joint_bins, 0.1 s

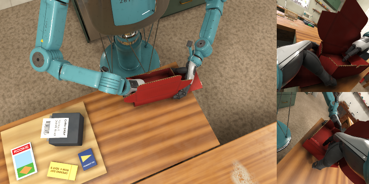R joints 50 37 -49 103 75 -76 -39, 451 -125 25, 0 -7 -100, 7 100 -7, 52, tips 15 1 125, 15 92 126, 7 44 75. L joints 24 36 -46 98 94 -18 13, 465 37 15, -9 -92 -37, -99 11 -4, 96, tips 15 20 119, 21 -115 118, 4 -112 121. Torso joints 269. Base. Camera 784 -237 930, -34 13 -93, 37 93 -1

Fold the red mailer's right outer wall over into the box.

126 130 131 129 131 131 127 136 128 128 128 128 128 128 128 128 128 128 128 128 128 128 128 128 255 128 128 128 128 128 128 128 128 128 128 128 128 128
